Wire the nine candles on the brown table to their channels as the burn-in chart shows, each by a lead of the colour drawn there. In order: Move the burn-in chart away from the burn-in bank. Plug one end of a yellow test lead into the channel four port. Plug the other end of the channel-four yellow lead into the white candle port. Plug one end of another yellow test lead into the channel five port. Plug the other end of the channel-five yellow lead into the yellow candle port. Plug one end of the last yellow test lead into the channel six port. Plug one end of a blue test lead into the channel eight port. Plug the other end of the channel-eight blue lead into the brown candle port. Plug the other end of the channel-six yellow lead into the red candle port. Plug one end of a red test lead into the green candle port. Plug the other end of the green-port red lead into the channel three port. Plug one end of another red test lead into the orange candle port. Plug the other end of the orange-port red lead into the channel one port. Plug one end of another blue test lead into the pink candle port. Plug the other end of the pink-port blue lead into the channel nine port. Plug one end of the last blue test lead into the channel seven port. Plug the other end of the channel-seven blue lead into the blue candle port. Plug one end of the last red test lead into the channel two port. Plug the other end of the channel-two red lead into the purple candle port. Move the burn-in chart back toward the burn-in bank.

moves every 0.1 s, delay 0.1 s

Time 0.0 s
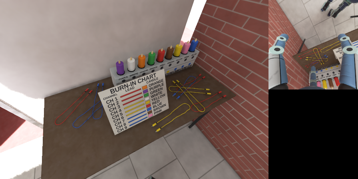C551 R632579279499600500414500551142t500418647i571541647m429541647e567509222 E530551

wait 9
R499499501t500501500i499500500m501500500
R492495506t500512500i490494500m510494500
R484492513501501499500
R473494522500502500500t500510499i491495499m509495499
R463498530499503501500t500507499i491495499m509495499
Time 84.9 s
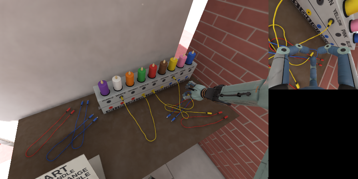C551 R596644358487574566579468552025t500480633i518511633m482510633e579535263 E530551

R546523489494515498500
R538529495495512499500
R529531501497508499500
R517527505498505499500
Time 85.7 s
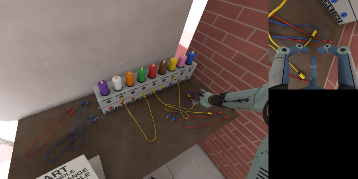C551 R618662355502580560588470536024t500480633i518510633m483510633e588546268 E530551

hold
R500499500
R500494500501498499500
R499488500501496499500
R498488501501492500500
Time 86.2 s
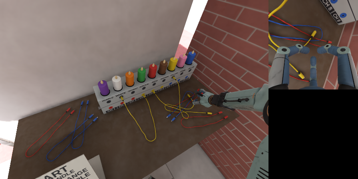C551 R618661356502580561588469537024t500480633i518510633m483510633e588546268 E530551

R498493502501488500500
R497501504499486500500
R496507506498487501500
R497510507499490501500
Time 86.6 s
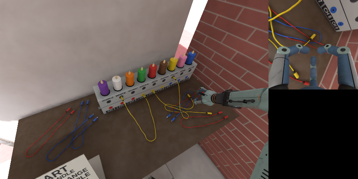C551 R617658357493579561581469550024t500480633i518510633m483510633e590546267 E530551

R498511507500495500500
R499507505
R500503502500500500500
R500500500
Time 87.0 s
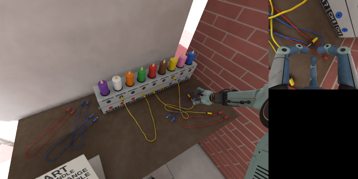C551 R616662359487580559576470558024t500480633i518510633m483510633e592551270 E530551

hold
hold
R499505505
R498510510
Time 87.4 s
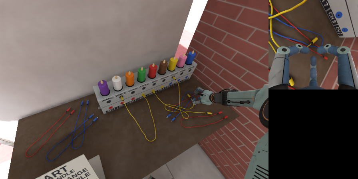C551 R616662360487580559576470558024t500480633i518510633m483510633e592551270 E530551

R497515513
R497517515
R496519516
R496519516
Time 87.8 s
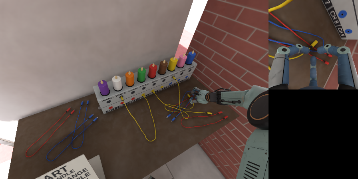C551 R615669366487580558576470558024t500480633i518510633m483510633e592558274 E530551

R497516513
R498512511
R498509508
R499507505
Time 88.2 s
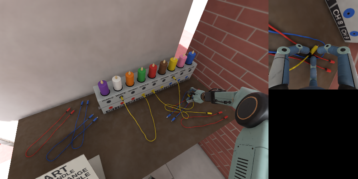C551 R613676371487580559576470558024t500480633i518510633m483510633e592566278 E530551

R500505500m500499500
R501504497t500499501
R501504496
R501504497
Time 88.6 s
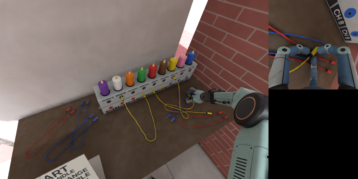C551 R613676371487580559576470558023t500482631i518510633m484511632e592566278 E530551

Rt500497502
Rm497497501
hold
Rt500496503
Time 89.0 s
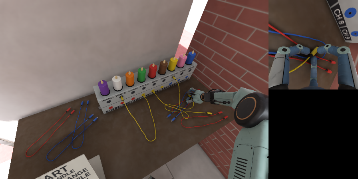C551 R614676371487580559576470558022t500482631i518510633m485511632e592566278 E530551

hold
R502504498t500495503m496497501
R504504496
R505504495t500495503m496497501
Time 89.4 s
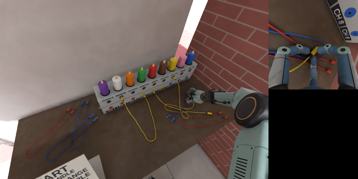C551 R614676371487580559576470558022t500481632i518510633m484510632e592566278 E530551

Rm496498501
hold
Rt500496503m496499501
hold
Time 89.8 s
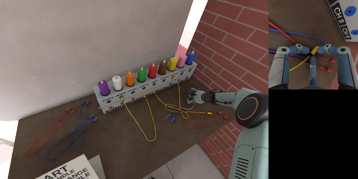C551 R615676370487580559576470558023t500480632i518510633m484509632e593566278 E530551

Rt500503502i496497500m503498501
Rt500504500m504498500
Rt500505500i495497500m504498500
Rt500504500i495498500m504497500
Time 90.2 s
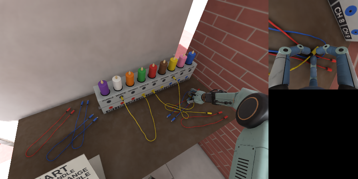C551 R615676370487580559576470558016t500484632i514508633m486509633e593566278 E530551

Rt500503501i495498500m504496500
Rt500503501i495497500m504496500
Rt500504501i495497500m504496500
Rt500504500i499500499m504496499
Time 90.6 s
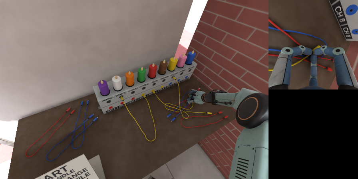C551 R615676369487580559576470558006t500488633i509505633m491507633e593566278 E530551

Rt500501499i498499498m501498498
Rt500504497i493496496m506495495
R500502501t500505497i493495496m507494495
R500499501t500506497i492495496m508494495
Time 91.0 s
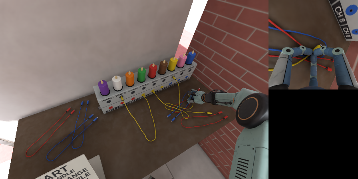C551 R615676369487580559576470558005t500489633i508505632m491507633e593566278 E530551

R500496501t500506496i493496496m508494494
R500491500t500506496i494497496m508494493
R500487499t500507495i493496495m509493492
R500484499i492496495m510493492
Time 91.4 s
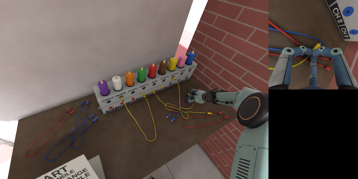C551 R615674369487580559576470558001t500490633i505502631m492506634e592565277 E530551

R500483500t500508494i492496494m511493491
R500483500i491496493m512492490
R500486500
R500492500t500510493i490495492m513492489
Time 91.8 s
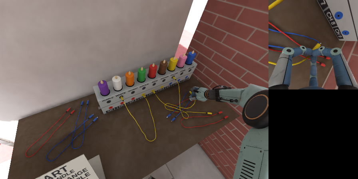C551 R615667369487580559576470558001t500490633i505502631m492506634e591560275 E530551

Ri489494492m514491488
hold
Rt500511492i488494491m515490487
R500497500t500512491i487493489m516490485
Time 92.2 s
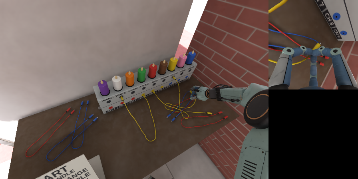C551 R615665369487580559576470558001t500490633i505502631m492506634e591559275 E530551

R499488499
R498476496t500513490i486492488m517489484
R494466490500499500500
R487463485501498501500
